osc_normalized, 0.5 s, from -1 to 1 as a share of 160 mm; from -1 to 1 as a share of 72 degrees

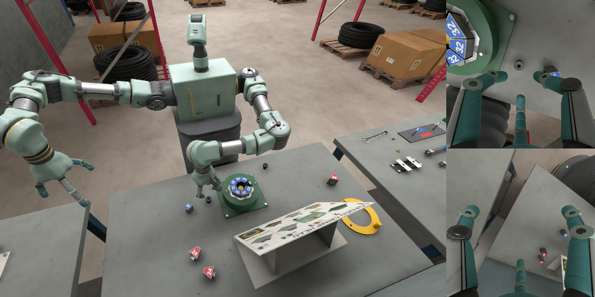R 385 -522 1153, 0 0 -100, 0 100 0, 142, tips 0 -82 147, 71 41 147, -71 41 147. L 403 -102 968, -2 1 -100, 80 -59 -2, 51, tips 0 33 147, 29 -17 147, -29 -16 147. Base. Camera 860 -168 1702, -65 21 -73, 30 95 0

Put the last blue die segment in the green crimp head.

[0.000, 0.000, 0.000, 0.000, 0.000, 0.000, -1.00, 0.000, 0.000, 0.000, 0.000, 0.000, 0.000, 0.000, 0.000, 0.000, 0.027, -0.311, -0.118, -0.002, 0.000, 0.028, 0.29, 0.000, 0.000, 0.000, 0.000, 0.000, 0.000, 0.000, 0.000, 0.000, 0.000, 0.000, 0.000]
